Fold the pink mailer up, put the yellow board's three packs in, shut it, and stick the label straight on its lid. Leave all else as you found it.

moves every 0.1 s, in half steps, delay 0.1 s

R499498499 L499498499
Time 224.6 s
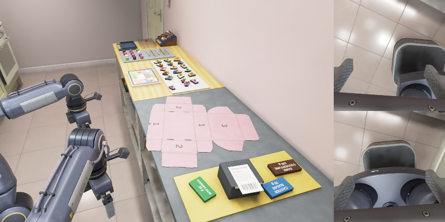C534 R451646350500600499560500420110e446594272 L415647425500600500560500420110e351597381

R499496499 L499496499
R500488497e500488500 L499486499e500488500
R500476497e501474499 L500474497e500474500
R499464499e500462500 L500464497e499462499
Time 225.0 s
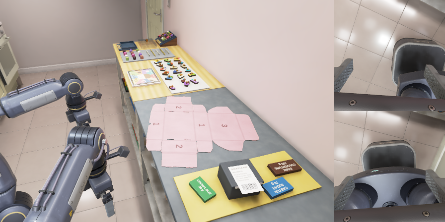C534 R452644350500600499560500420110e446593272 L415644425500600500560500420110e351596381

R499456499e500458500 L499456499e500458500
R499446499e500456500 L497446497e500456500
R500446497e500458500 L497446497e500458500
R497452497e500458500 L500452497e500458500
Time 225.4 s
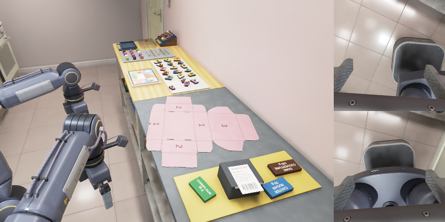C534 R452634350500600499560500420110e446584272 L415634425500600500560500420110e351588381

R497458497e500458500 L500456497e500458500
R500458497e500458500 L499458499e500458500
R500458497e500458500 L499458499e500458500
R499458499e500458500 L499458499e500458500
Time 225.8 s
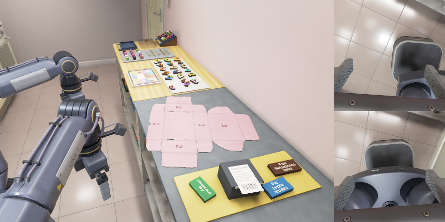C534 R452624350500600499560500420110e446575272 L415625425500600500560500420110e351578381

R499456499e500458500 L499456499e500458500
R499458499e500460500 L499458499e500460500
R500460497e500460500 L500458497e500460500
R500460497e499460499 L500460497e500460500
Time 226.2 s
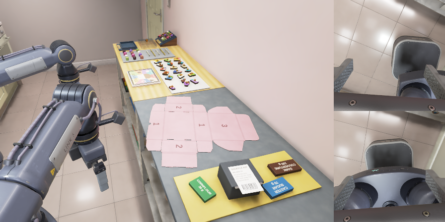C534 R451615350500600499560500420110e446566272 L415616425500600500560500420110e351569381

R499460499e499460499 L499460499e500460500
R497462497e500460500 L497460497e499460499
R497460497e500460500 L497458497e499458499
R500460497e500458500 L500460497e500458500
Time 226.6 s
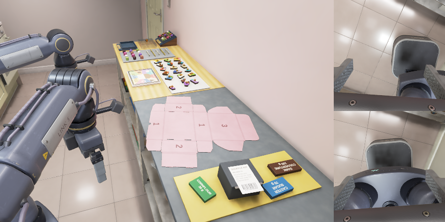C534 R451606350500600499560500420110e445557272 L415607425500600500560500420110e351560381

R500468497e501458499 L500468497e500458500
R499480499e501468499 L499480499e499468499
R499490499 L499490499
hold
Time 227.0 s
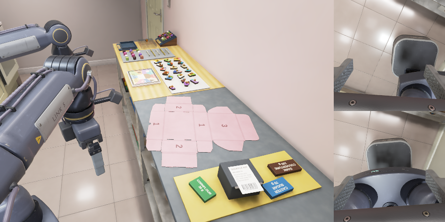C534 R451600350500600499560500420110e446549272 L415601425500600500560500420110e351552381

hold
hold
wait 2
B502503499
B506509496
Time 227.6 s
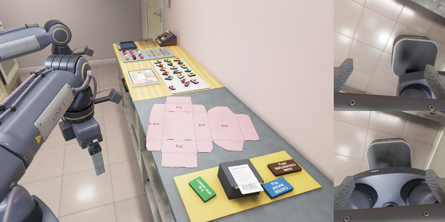C534 R452600350500600499560500420110e446548272 L415601425500600500560500420110e351552381

B511516493
B517522490
B521528487
B525534485
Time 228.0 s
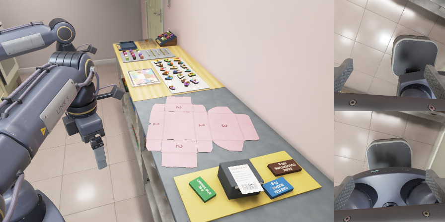C534 R452600356500600500558500419110e445548279 L417601432500600500558500419110e352552390

L497498500 B528539483
B533544480
B535547478
B538550477
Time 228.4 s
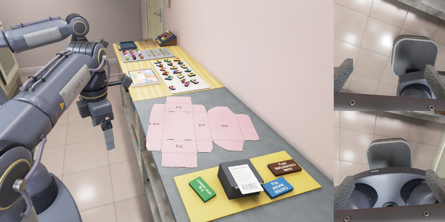C534 R455600373500600499554500416110e443548297 L423601451500600500554500416110e357552412

B539552476
B541555475
B543556474
B543556474
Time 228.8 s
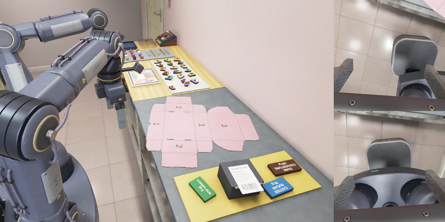C534 R460600397500600500547500412110e443548321 L434601477500600500547500412110e365552443

B542556475
B539553476
B538551477
B536548478
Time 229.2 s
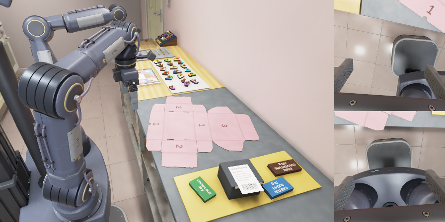C534 R467600422500600499541499409110e444548348 L448601504500600500540500409110e376552475

B533544479
L499498496 B530540481
B527536484
B523531487
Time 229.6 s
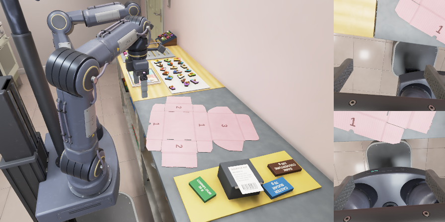C534 R475600441500600499534500406110e447548368 L461601524500600500534500406110e387552500

B518525489
B513518491
B508511495
hold
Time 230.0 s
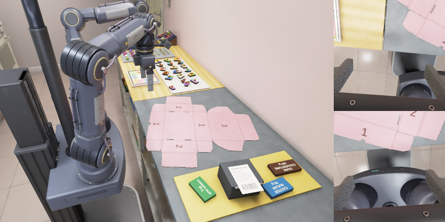C534 R479600452499600499531499405110e449549380 L469601536500600500531500405110e394552514

hold
hold
R499498499
hold
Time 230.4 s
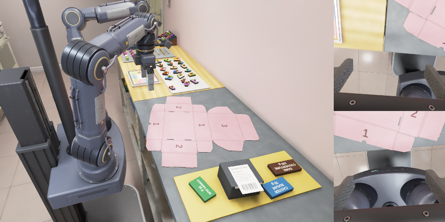C534 R480600453500600500531500405110e449548381 L469601536500600500531500405110e394552515

hold
hold
R534530478500506500460 L543528494500506500460
R569560457500512500460 L587558490500512500460
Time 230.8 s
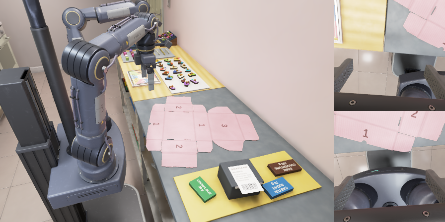C534 R480600453500600499531500405110e449548381 L469601536500600500531500405110e395552515

R587572447500512500460 L608570487500512500460
R582570448501512499500 L604568488501512499500
R581570450501514499460 L604568488501514499460
R581570450499514499460 L604568488500514497460
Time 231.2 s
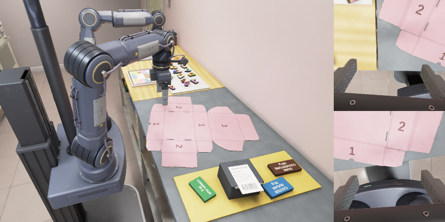C534 R497615443499600500522500403089e452549380 L490615535499600500522500403092e414553519

R581568450499512499460 L604568491500514497460
R579568451501512499460 L604568491500512497460
R582570451501514499460 L605570489501512499460
R582572451499514499469 L604570488501514499466
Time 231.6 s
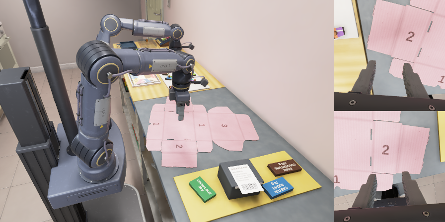C534 R515630433499600500513500401031e458550383 L513630533500600500513500401034e437561521

R579576457500512497500 L601574490500514497500
R573582465501512499500 L593580493500514497500
R567592476500514497500 L580594493501514499500
R556592488499512499500 L565598495500512500500
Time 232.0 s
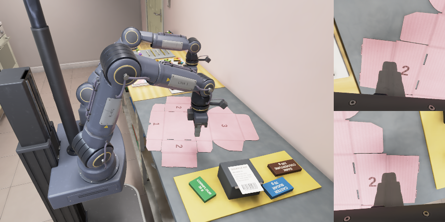C534 R532648423499600500503500400000e470554390 L535647531500600500502500400000e458576520

R530556498500506500500 L534560499
R506516500501502499500 L508516501500502497500
L497496500
hold
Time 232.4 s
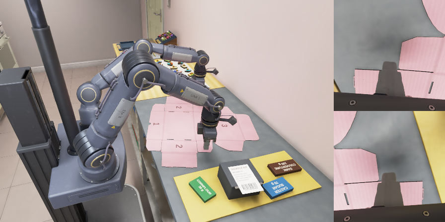C534 R541661422500600500497500400000e480560395 L544661530499600500497500400000e468587519

hold
hold
hold
hold
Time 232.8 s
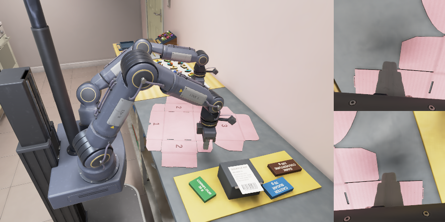C534 R540661422500600500497500400000e479559395 L544661530500600500496500400000e468587520

hold
R499516501 L497516500
R499534501 L497534500
R499542501 L499544501
R499536501500502500500 L500538500
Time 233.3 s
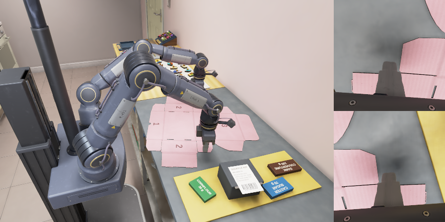C534 R540666422500600500497500400000e481561396 L544666530500600500496500400000e468588520

R497528500 L499528499
R499518499 L499518499
R499514499 L497512500
R497512500 L497512500
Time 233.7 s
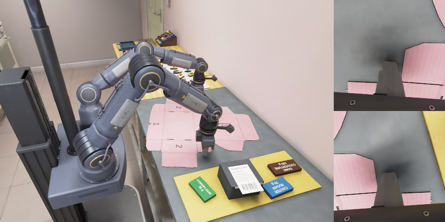C534 R540672422500600500496500400000e484563397 L544672530500600500496500400000e469590521

R497506500
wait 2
R499502499 L497504500
R499506499 L497508500
hold
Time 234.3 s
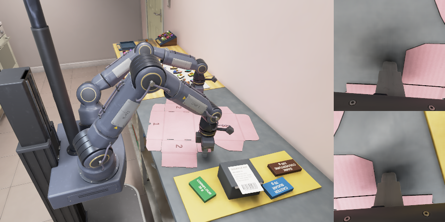C534 R540673422500600500496500400000e485564398 L544673530500600500496500400000e470591521

hold
R499502511 L498504489
R499498523 L497500479
R499498523 L499498474
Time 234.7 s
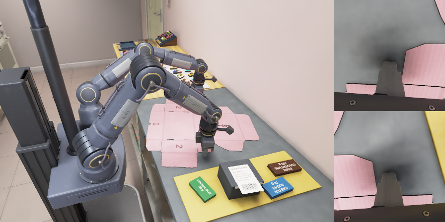C534 R540673422500600500496500400000e485564398 L544673530500600501497501400000e470591520

R499496511500498500500 L497498481
R509496508500494500500 L488498495500494500500
R522496513501486499500 L474496504500488500500
R539498519501478499500 L461496508499480499500
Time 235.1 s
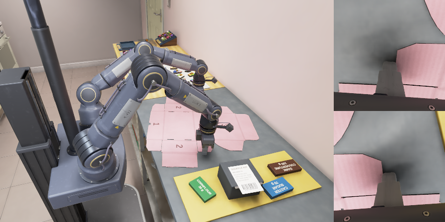C534 R541673426499600499498499400000e486565400 L543673528500600501498501400000e469589519

R547498525501472499500 L451498508497472500500
R549498531501470499500 L446498508497470500500
R546498531501472499500 L446498505499472499500
R535498528501476499500 L455498500499476499500
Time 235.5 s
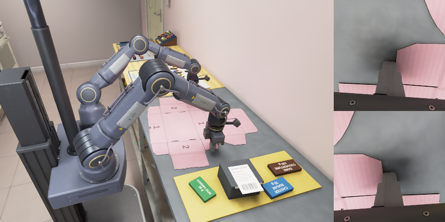C534 R551673430500600499517499401000e492570402 L534673530500600501517501401000e462581522

R523496523501482499500 L466494498499482501500
R512482516 L482482495
R502468511 L495468491
R496458514503498500500 L502458485
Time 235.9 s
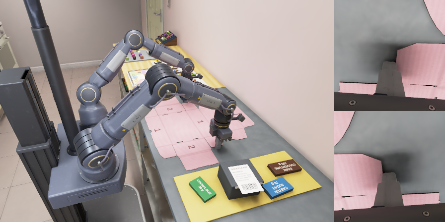C534 R557672434500600499529499404000e495574404 L527671531500600501530501405000e457576522

R493460517 L504460483
R496488504 L500486494
R501518489 L497516508
R504536486 L495536512
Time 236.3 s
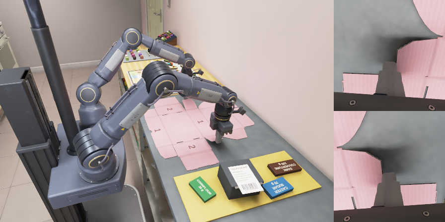C534 R557665436500600500530500405000e493572404 L527665530500600501530501405000e456574521

R502536490500500500500 L495538507
R497522500 L499522499
R495504507 L501502492499500499500
R495482512510500502500 L501482486492500497500
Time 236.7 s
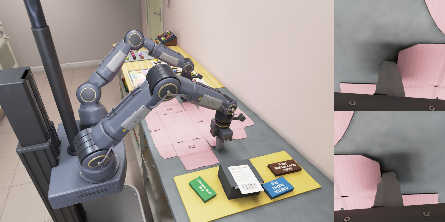C534 R557673434500600500530500405000e496574404 L527673531500600500530500405000e458576522

R493468517521500505500 L503468482481500493500
R490464525529500509500 L507462472471500491500
R487466533533500510500 L511466464467500490500
R483472544535500512500 L513474454465502488500
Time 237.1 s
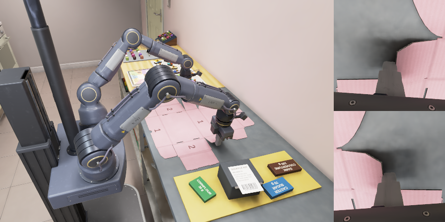C534 R557667436496599512530513405000e496573399 L527667529504599488530488406000e454575526

R481480554533500510500 L515480444467502490500
R481490560521500505500 L516490440479500495500
R481490557 L516488440
R478496560 L516496437
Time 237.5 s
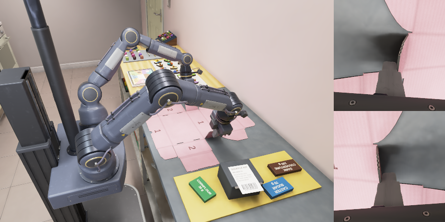C534 R554663446490594532528534410000e496574394 L530663519510594468528466410000e452577529

R478504560 L518506439
R480518553 L516518446
R483526544 L511526455
R487526533 L508528466
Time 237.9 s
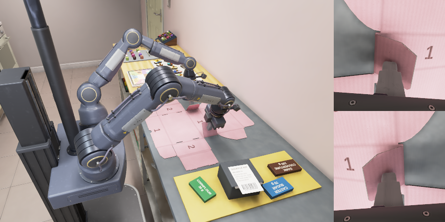C534 R549664459490594532528534410000e496574400 L534664506510594468528466410000e456577525

R490526525 L506526476
R495522512 L504520486
R497514505 L501514492
R499506501 L499508496
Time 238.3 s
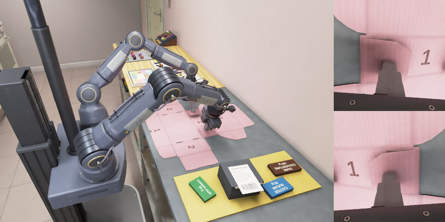C534 R548670465490594532528534410000e498577404 L536670501510594468528466410000e460579523

hold
hold
hold
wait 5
R499464487 L492466509
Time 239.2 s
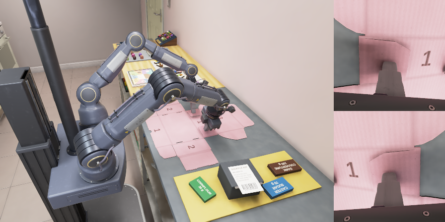C534 R548671465490594532528534410000e498577404 L536670501511594468528466410000e460579523

R497428473 L482428519
R473412457495500497500 L455410519506500500500
R446424449489500497500 L427424511511500503500
R433444437486500496500 L408446514515500505500
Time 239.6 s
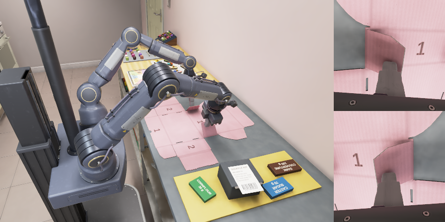C534 R546659459491595531529532410000e492570400 L532658504510595469529468410000e453572523

R428468422483500496500 L397468522515500505500
R428488416483500496500 L394486528515500505500
R429498414486500496500 L391498530515500505500
R429504411486500496500 L391504530514502506500
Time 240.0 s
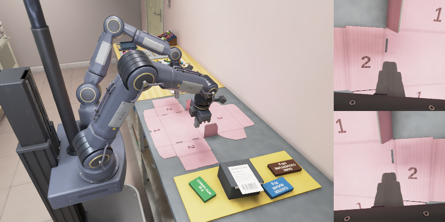C534 R531650444494598520529521407000e477558390 L510650508507598480530479407000e435560521

R429508411483500496500 L393508530514502506500
R431520417483500496500 L396520528515500505500
R432536424486500496500 L399536525515500505500
R441560437486500496500 L415560519515500505500
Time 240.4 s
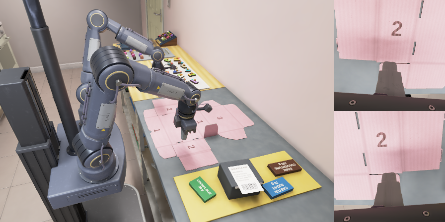C534 R515653425498600509530509405000e463553379 L487653515504600491530490405000e417554519

R453578456486500496500 L437576510512500505500
R474572477 L466572504507500505500
R491554492497500500500 L487556501
R497534497 L497534500
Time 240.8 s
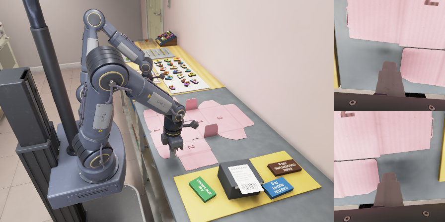C534 R505668415500600501530501405000e463553379 L473668518500600500530500405000e417554520

R497520500 L500520497
R494508511 L502508487501500499500
R492500521 L504500480e507502502
R493498519 L504498480
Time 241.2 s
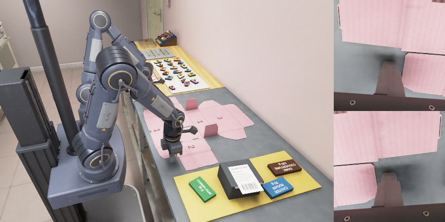C534 R505673415500600500530500405000e467554383 L473673517500600500530500405000e421555520

R497496511 L502496487
R497482505 L502484490
R495468507 L502468490
R494458514 L504458486
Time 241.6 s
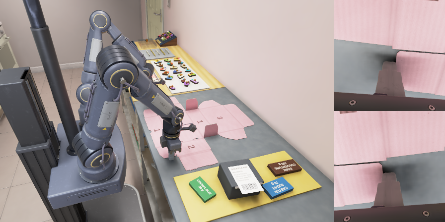C534 R504672418500600500530500404000e466553383 L474672515500600501530501405000e421555520

R495460515 L504460483
R498488504 L500488494
R503518489 L495518510
R504536486 L496536514
